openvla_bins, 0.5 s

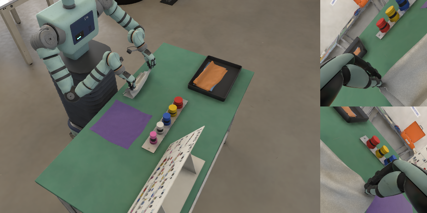R -162 -109 1435, 3 66 75, 87 35 -35, 0, tips 12 34 105, 19 38 104, 3 42 107. L -61 -246 1553, 3 66 75, -87 -35 34, 0, tips 13 -36 105, 18 -47 106, 3 -42 105. Base. Camera 1103, 0 -65 -76

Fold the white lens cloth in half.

131 123 120 126 130 126 0 128 128 128 128 128 128 128 128 128 132 123 120 126 131 126 0 128 128 128 128 128 128 128 128 128 128 128 128
